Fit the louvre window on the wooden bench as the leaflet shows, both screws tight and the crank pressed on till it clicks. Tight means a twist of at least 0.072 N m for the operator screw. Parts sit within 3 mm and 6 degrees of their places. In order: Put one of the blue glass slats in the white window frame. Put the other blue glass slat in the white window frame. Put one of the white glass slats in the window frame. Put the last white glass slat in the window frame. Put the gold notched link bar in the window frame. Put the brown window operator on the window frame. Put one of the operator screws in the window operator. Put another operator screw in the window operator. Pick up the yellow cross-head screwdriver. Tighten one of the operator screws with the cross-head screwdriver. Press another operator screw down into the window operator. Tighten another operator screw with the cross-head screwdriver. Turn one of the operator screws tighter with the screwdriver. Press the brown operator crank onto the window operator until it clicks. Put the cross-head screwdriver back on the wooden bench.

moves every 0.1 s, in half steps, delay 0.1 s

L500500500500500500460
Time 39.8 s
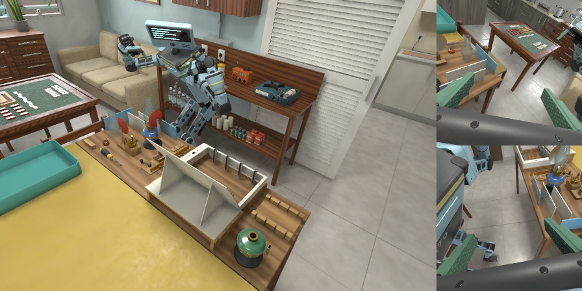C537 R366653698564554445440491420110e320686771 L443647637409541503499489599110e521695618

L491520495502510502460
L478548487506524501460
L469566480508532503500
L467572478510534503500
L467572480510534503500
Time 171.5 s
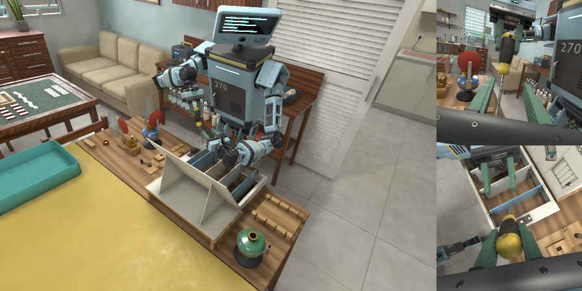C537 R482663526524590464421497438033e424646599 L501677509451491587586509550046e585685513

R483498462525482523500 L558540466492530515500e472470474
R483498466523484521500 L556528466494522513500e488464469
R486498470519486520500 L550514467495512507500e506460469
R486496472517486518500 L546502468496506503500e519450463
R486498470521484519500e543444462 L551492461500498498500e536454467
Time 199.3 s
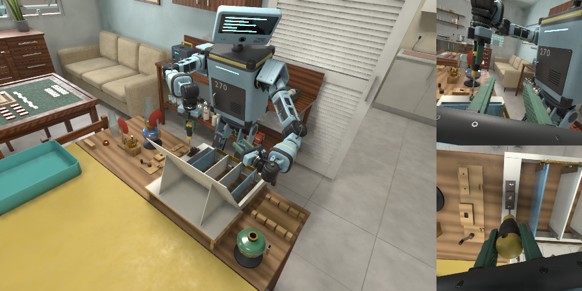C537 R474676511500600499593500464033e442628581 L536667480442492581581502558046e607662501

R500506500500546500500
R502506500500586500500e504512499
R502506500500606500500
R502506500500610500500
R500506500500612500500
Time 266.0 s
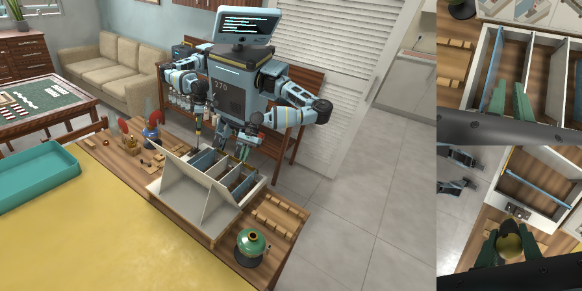C537 R485675524500600499514499401032e437629584 L544693476475584452422512561013e633634505

R498498500502392502500
R498500502500392502500
R498500502500392500500
R498500500502398500500
R498506500500436500500
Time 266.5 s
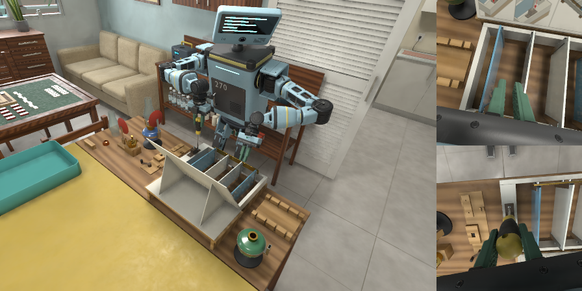C537 R485675524500600499591500459032e437628584 L544693476475584452422512561013e633634505

R500512500500476500500
R500512500
R500508500500508500500
R502506500500546500500
R502506500500588500500
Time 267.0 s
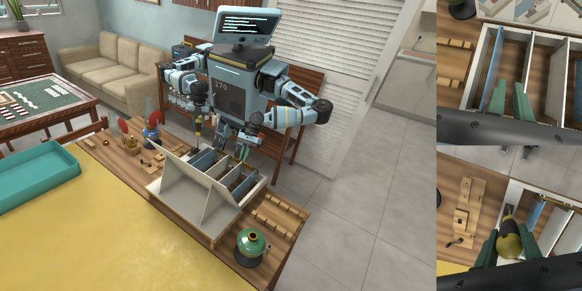C537 R484677524500600500599500485032e437628584 L544693476475584452422512561013e633633505

R502506500500608500500
R502504500500612500500
R502504500500612500500
R502504498498610498500
R502504498498612498500
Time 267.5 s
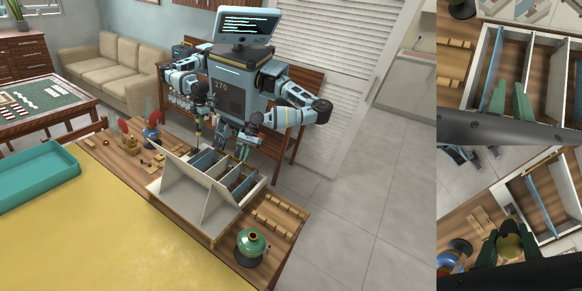C537 R485677524500600499547500412032e437629584 L544693476475584452422512561013e633634505

R502504498500614498500
R501504496500612498500
R501504496498612498500
R500504498498612498500
R500504498498612498500
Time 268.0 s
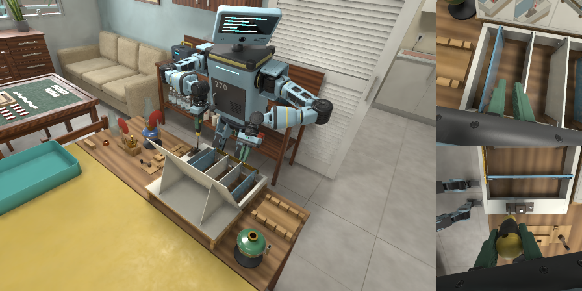C537 R485677523499600499447499415032e438630584 L544693476475584452422512561013e633634505

R499504496498612498500
R499504496498614498500
R497504496498612498500e500516500
R498504498498610498500
R498504498498612498500
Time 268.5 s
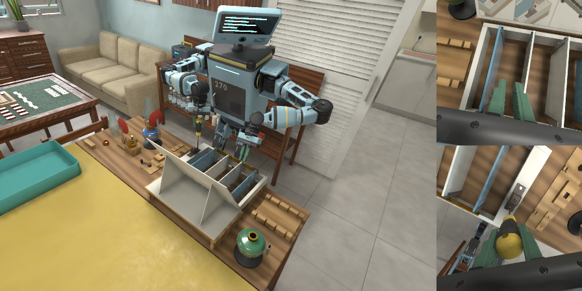C537 R485677523499600499400499503032e438631583 L544693476475584452422512561013e633634505

R498504498498606500500
R500504498498568500500
hold
hold
hold
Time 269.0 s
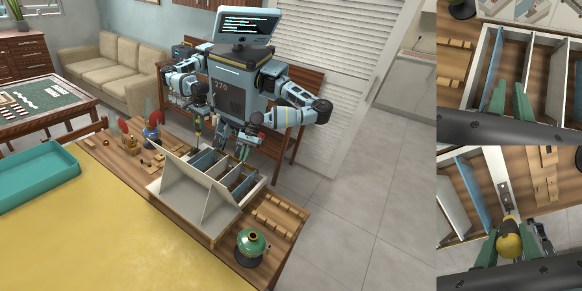C537 R484677523499600500426499567032e438633583 L544693476475584452422512561013e633634505

R498504498498540498500
R498504498498572498500
R498504498498554500500
R500504498498520500500
hold
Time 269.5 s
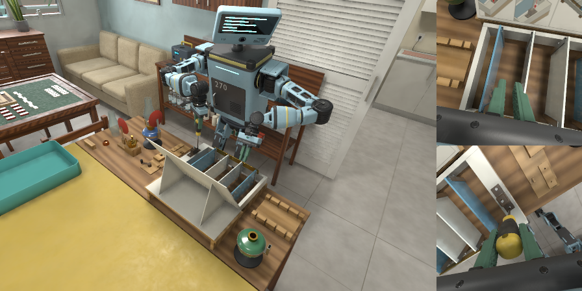C537 R484677523499600500452500588032e438633583 L544693476475584452422512561013e633634505

hold
R500504498498540500500
R498504500498572500500
R498504498498554500500
hold
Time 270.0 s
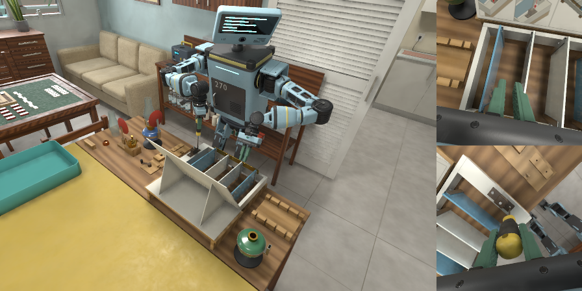C537 R484677523499600500478500597032e438634583 L544693476475584452422512561013e633634505

R500504498498506500500
hold
hold
R498504498498540500500
R498504500498572500500
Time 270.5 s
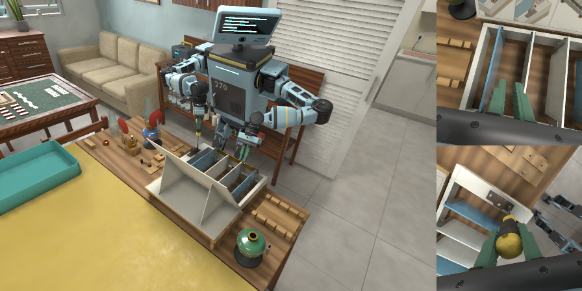C537 R484677523499600500486500599032e438634583 L544693476475584452422512561013e633634505

R498504500498554500500
R498504498498522500500
hold
hold
R500494498498504500500
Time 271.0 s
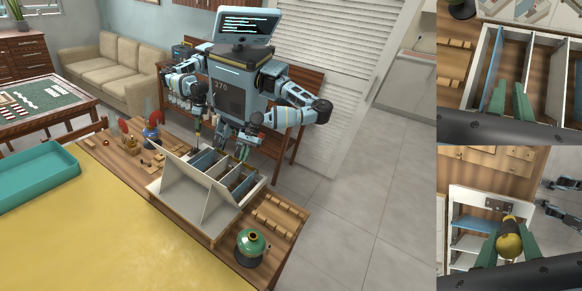C537 R484677524499600500520500598032e438635584 L544693476475584452422512561013e633634505

R498482498
R498456498e498458500
R495428495e500438498
R485426482e509442495
R474472469e513478490
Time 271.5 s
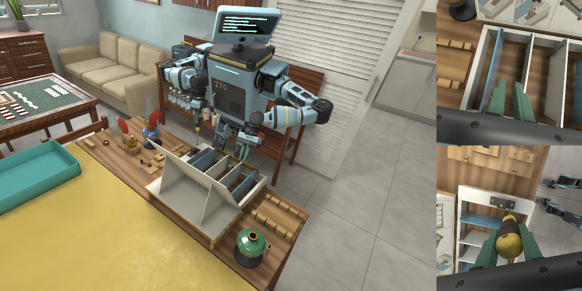C537 R482666522499600499522501598032e438626583 L544693477475584452422512561013e633633505

R461484451502500500500
R458496445
R468508458
R480524474
R490540489
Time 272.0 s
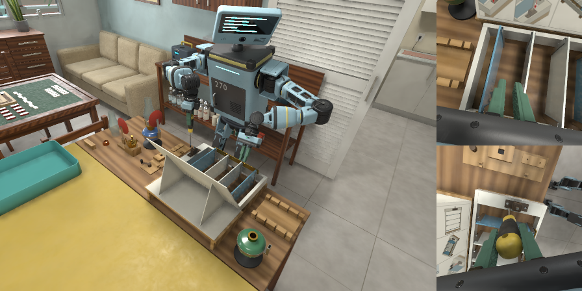C537 R474666511499600500522500598032e443624580 L544693476475584452422512561013e633633505

R497542496500492500500
R502526500500454500500
R502508500500412500500
R502500498500392500500
R502500498500392500500
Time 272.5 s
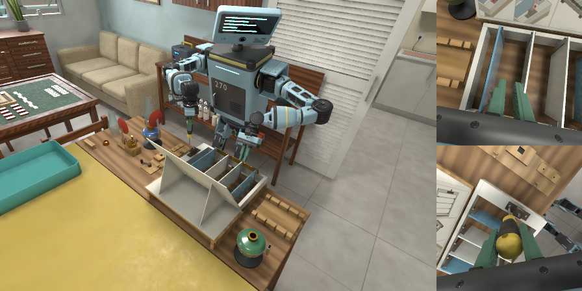C537 R473672510499600500468500595032e443627580 L544693476475584452422512561013e633633505

R502500498500390500500
R502500500500390500500
R502500500500390500500
R502500500500390500500
R502500500500392500500
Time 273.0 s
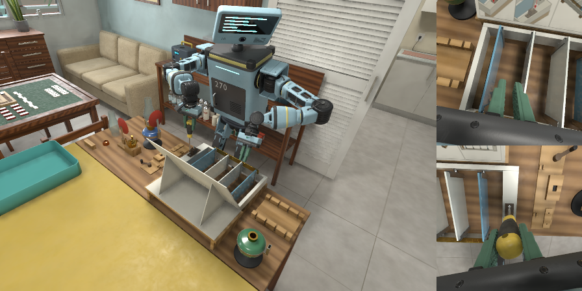C537 R474672510499600499405500531032e443626580 L544693476475584452422512561013e633633505

R502500502500388500500
R502500502500390500500
R502498502500390500500
R502498502500390502500
R500500502500390502500
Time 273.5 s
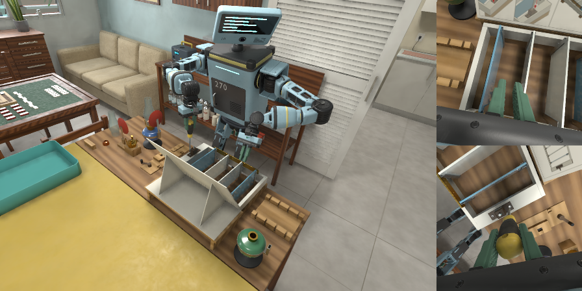C537 R474672510500600498426499433032e443625580 L544693476475584452422512561013e633633505

R500500502502390500500
R498498502502390500500
R501498504500390500500
R501500504500398500500
R498500502502438500500
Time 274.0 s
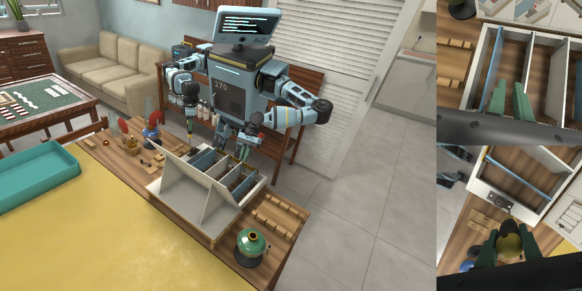C537 R475672511500600499519499402032e442625581 L544693476475584452422512561013e633633505

R498500500500478500500
R500500498500496500500
R500500500
hold
R500502500
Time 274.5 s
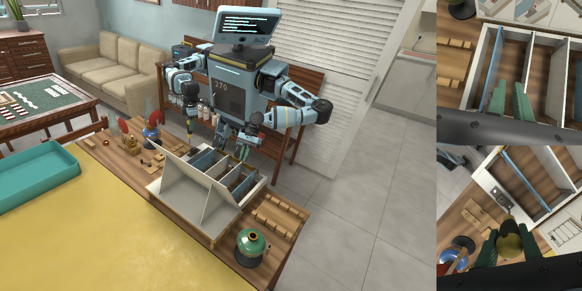C537 R474672511501600499537499407032e442625581 L544693476475584452422512561013e633633505

R498504500
R498512500
R500520500
R500522500
R500516500500506500500
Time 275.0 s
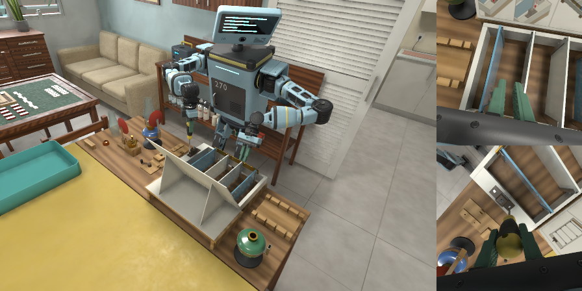C537 R474676511500600499537499407032e442627581 L544693476475584452422512561013e633633505

R500508500500542500500
R502504500500582500500
R500502500500602500500
R500500498500606500500
R500500498500604500500
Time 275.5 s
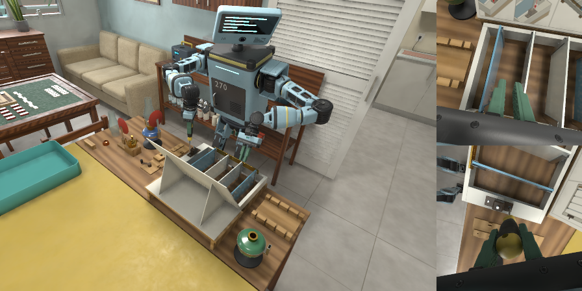C537 R474677511500600498477498403032e442628581 L544693476475584452422512561013e633633505

R500500498500604500500
R500500498500604500500
R498500498500606500500e504510497
R498500498500604500500
R498500498500604500500
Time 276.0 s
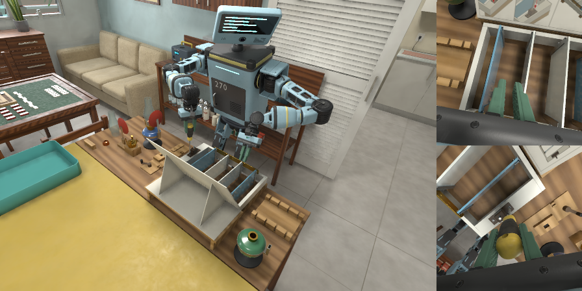C537 R474677510500600499406499466032e442629580 L544693476475584452422512561013e633633505

R498500500500604500500
R498500500500604500500
R498500500500604500500
R498500500500596500500
R498500500500560500500
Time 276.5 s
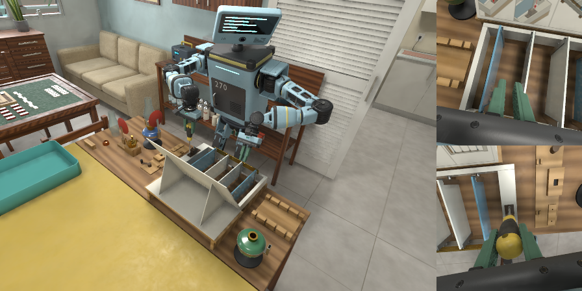C537 R473677510499600499419500558032e443630580 L544693476475584452422512561013e633633505

R500500500500522500500
hold
hold
R500500500500538500500
R498500500500570500500
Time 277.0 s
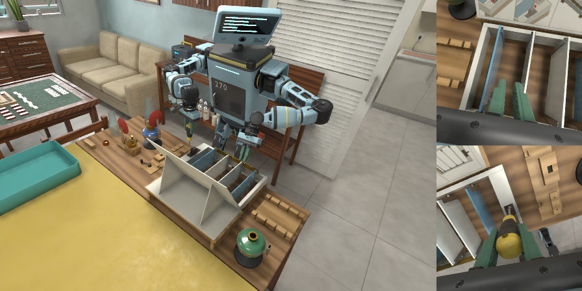C537 R473677510499600499439500579032e443630580 L544693476475584452422512561013e633633505

R498500500500554500500
hold
hold
hold
R500500502498540500500
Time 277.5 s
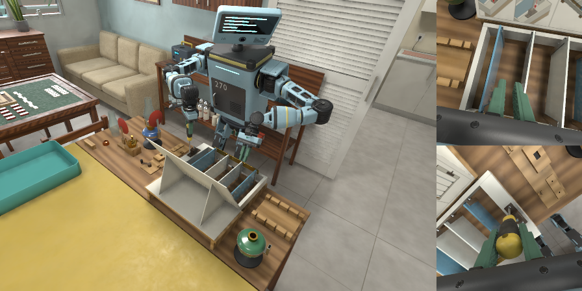C537 R473677510500600500459500591032e443630580 L544693476475584452422512561013e633633505

R498500502498572500500
R498500500500554500500
hold
hold
R500500500500502502500
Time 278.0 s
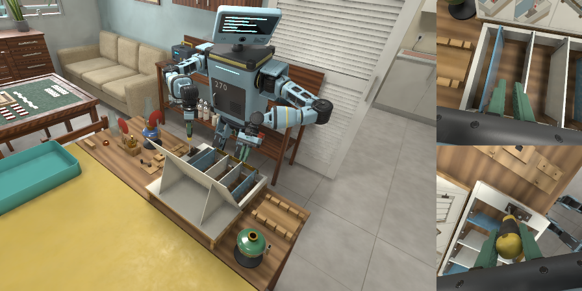C537 R473677510500600500493500600032e443631580 L544693476475584452422512561013e633633505

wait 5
R498502500
hold
hold
R498502502498540502500
R498502502498574502500
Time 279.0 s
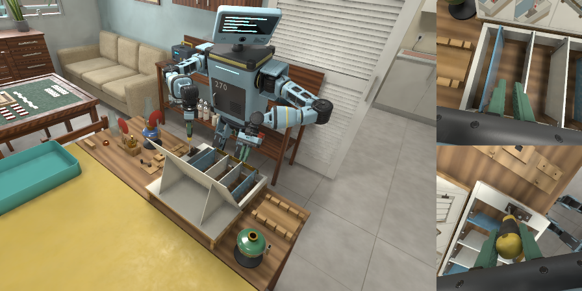C537 R473677510500600500496500600032e443631580 L544693476475584452422512561013e633633505

R498502500500556500500
hold
R498502500500506502500
hold
hold
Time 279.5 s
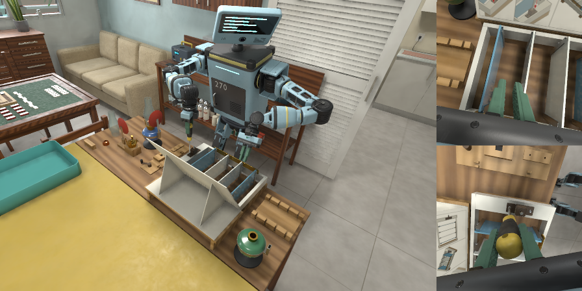C537 R473677511500600499527501596032e442631581 L544693476475584452422512561013e633633505

R498490500 L459494524502514502526
R498476500 L419488545503528504500e452504470
R498448500 L403484556503534504500
R499420506 L405484557502536502500
R499434536 L409486559505536503500
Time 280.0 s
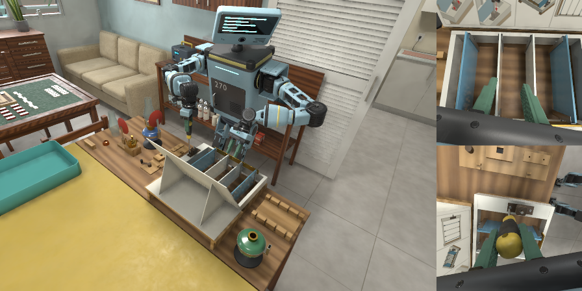C537 R472670510499600499528501596033e442629581 L527690485465584459436510576039e625635500

R495476565e446482536 L409492557505536503500
R489490584e430486550 L405488555503534504500e426502472
R489496594e431482558 L405484557503534504500e422498476
R489498600e436480563 L409484557503534504500e423500482
R492496602e442486564 L409484559505536503500e419500487
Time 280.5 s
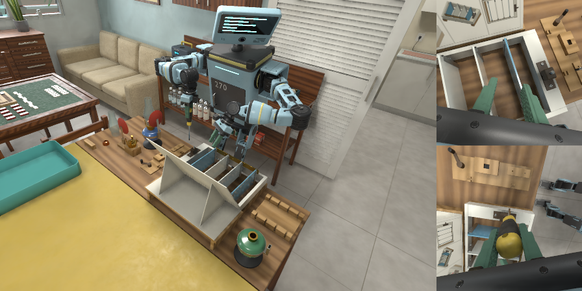C537 R471664530499600499528502596032e429622591 L502687501452584476464506593039e605636492

R492500602e446498564 L409486557505536503500e418500489
R491500600 L409486557503534504500e418500493
R490500602 L409486559503534504500e415500499
R490498602 L411484557503534504500e418498505
R492498602e464478574 L411484557505536503500e416498509
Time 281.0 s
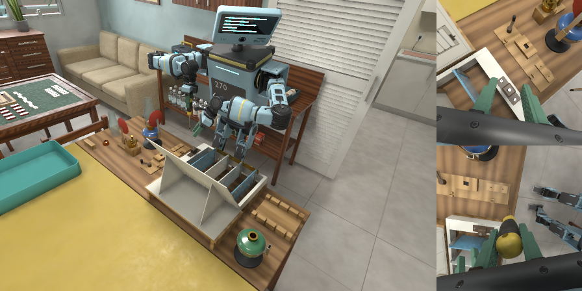C537 R468663560499600499528502596032e413620612 L475683518444583498499502600039e577636490

R493500594e469474571 L418486553505534503500e423498510
R496500559 L450490535503520504500
R499500522 L484498512500506502500
L500500498
hold
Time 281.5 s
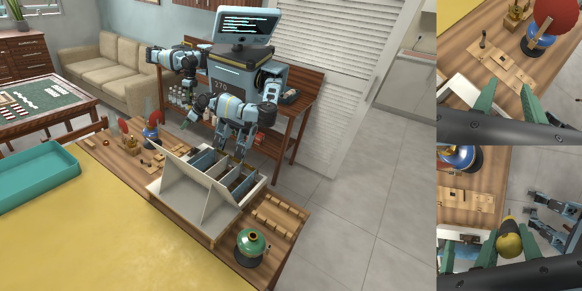C537 R467662573499600499528501596032e409617622 L464681526443582508515501599039e566636492

hold
hold
R500508500e497514496 L500508500e500518498
R500524500502498498500e492542485 L502528500502500498500e495558495
R500542500504498497500e484574474 L502550502504500497500e492596489
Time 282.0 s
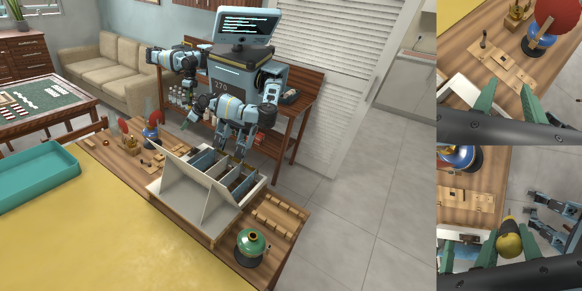C537 R467664573499600499528501596032e409618622 L464682526443582508515500599039e566637492

R500552498504500497500e484586468 L500556500e490610489
R500552498e486584472 L498552498500500500500e491608493
R500544500e489570475 L500542500e489592495
R500536502498500502500e491562477 L500534502e489578495
R500532502e493556479 L498530500498500502500e489572495
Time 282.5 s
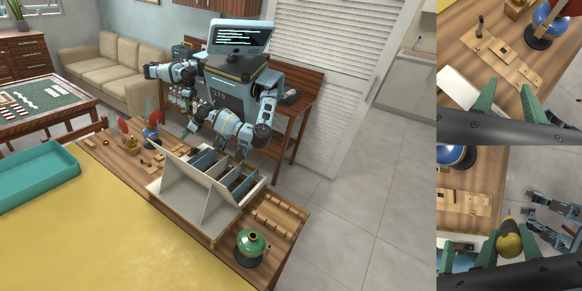C537 R467678573501600502528498596032e405639615 L464697526445583510515498599039e564664490

R500532500498500502500e495554478 L498528500e488572498
R500524500498500502500e497550478 L500520500498500502500e486568498
Re498530484 Le486548502
R500498500498500500500 L500496498498500500500
hold
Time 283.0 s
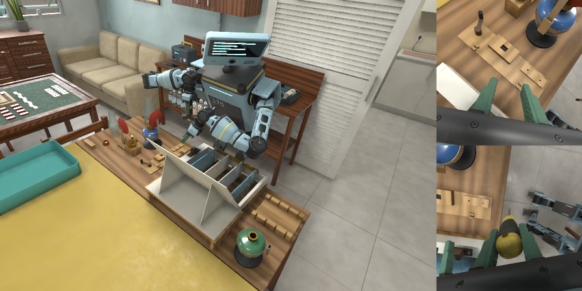C537 R467683573499600500528500596032e404652609 L464702526443582509515500599039e561682490

hold
hold
L463514483
L427524466
L414528459
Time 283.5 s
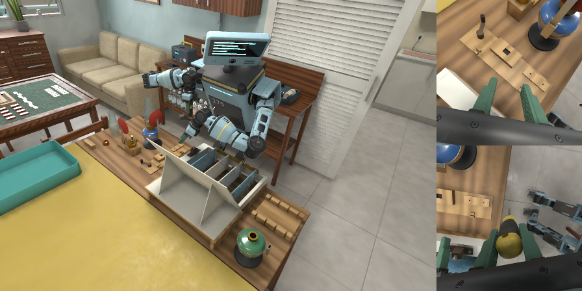C537 R468683573499600499528501596032e404652609 L459703523443582508515500599039e559682490

L413526457
L415526457
L416526459
L416526459
L416526459
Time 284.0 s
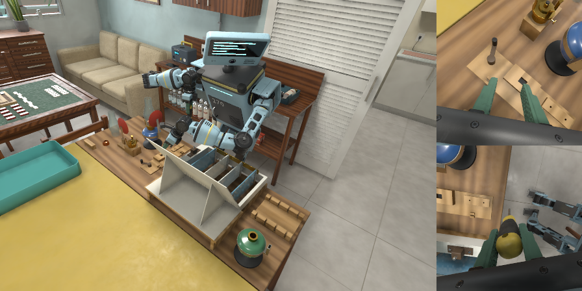C537 R467683573499600499528501596032e404652609 L435710512444582509515500599039e543681496

L418524459
L422522462
L448514475
L481506491
R502500500 L497500496
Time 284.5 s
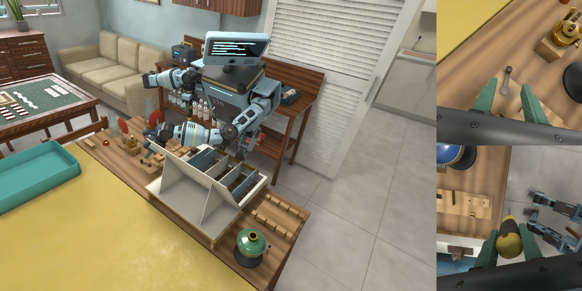C537 R467683573500600499528501596032e404652609 L417716503444582509515500599039e525677506

hold
L500502500
L502528500500498500500
L506560501500496502500
L506566501
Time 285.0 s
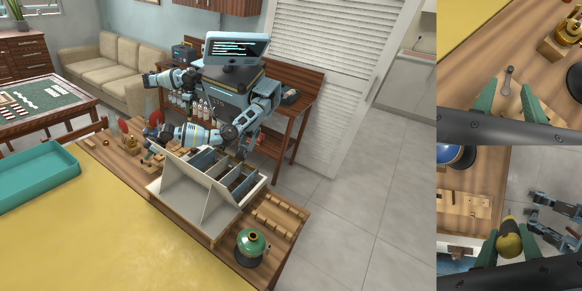C537 R467683573500600499528501596032e404652609 L418722503443582508514500599039e526680507

L502550500500498500500
L500542500
L500540502
L502526500
L500508500
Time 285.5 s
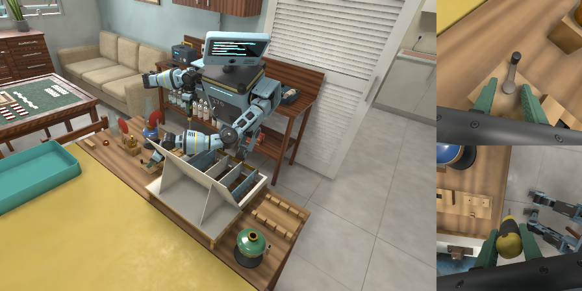C537 R467683573500600499528501596032e404652609 L418733503443582507513500599039e526684510

hold
hold
L500500500500500500461
hold
hold
hold
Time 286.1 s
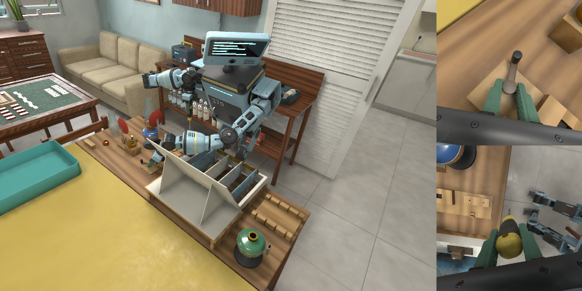C537 R467683573500600499528501596032e404652609 L418733503443582507513500599021e526684510

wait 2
L500490500
L502464500
L510444501500504500500
L529440508500508500500
L554448513502514502500
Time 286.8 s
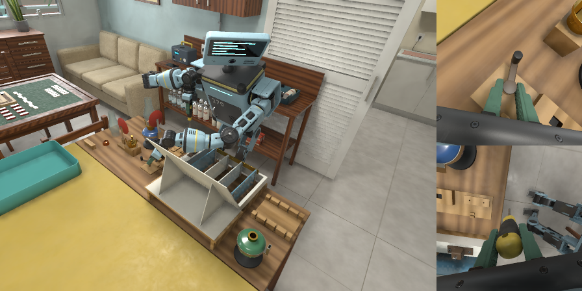C537 R467683573500600499528501596032e404652609 L420725504443582508514501599021e529682505

L575450516503520504500
L589454518502524502500
L594456522502524502500
L594456524502526502500
L596454523502526502500
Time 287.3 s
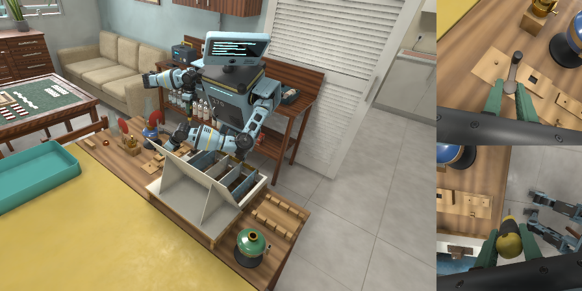C537 R467683573500600499528501596032e404652609 L439713508443580518531500595021e546682495

L594456522502526502500
L594456522502526502500
L594456524502526502500
L596454523502526502500
L586464521502522502500
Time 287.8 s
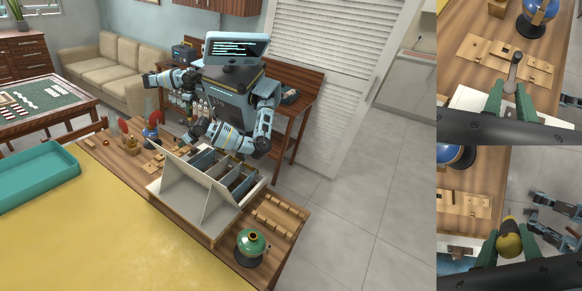C537 R467683573500600499528501596032e404652609 L465701514447579531552501585021e567680488

L560490514502516500500
L535510507502510500500
L515510504
hold
hold
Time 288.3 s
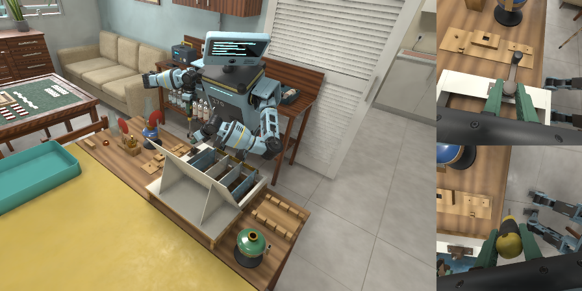C537 R467683573500600499528501596032e404652609 L479698517451578539562500578021e579680487

hold
L500514502500498502500
L503530506500496502500
L503532506500494502500
L503526504
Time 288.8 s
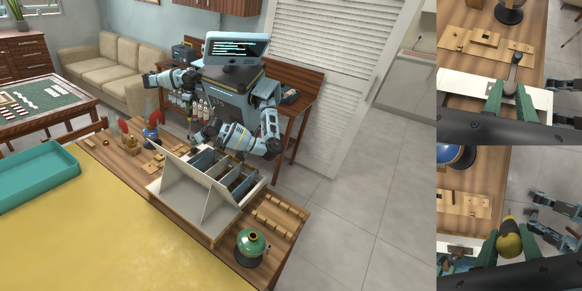C537 R467683573500600499528501596032e404652609 L480702518450578538561501579021e580681487

L500522502
L500518502
hold
L500502500
hold
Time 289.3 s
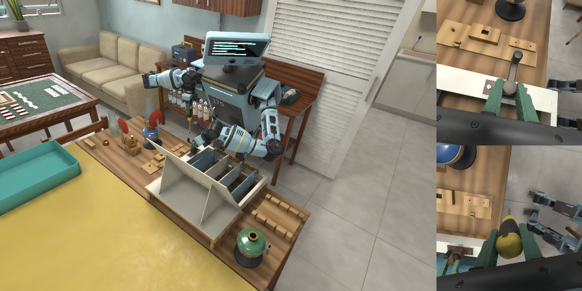C537 R467683573500600499528501596032e404652609 L480706518449578537560501580021e581684488

hold
L500506500
L500510500
L500514500
L500512500
L500510500
hold
